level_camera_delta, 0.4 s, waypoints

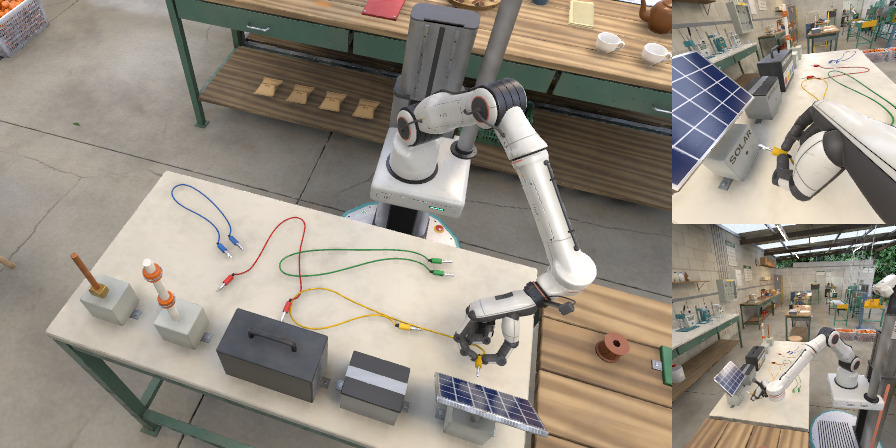R 357 1071 432, -21 74 -64, -94 3 34, 0, tips 25 52 154, 26 80 156, 9 64 89, -14 61 79, -31 59 72. Base. Camera 1985, 2 79 61, 100 -3 0

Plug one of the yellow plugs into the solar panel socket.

R498505491499503501500t501510495i502490494m500499501r499500500l501500500
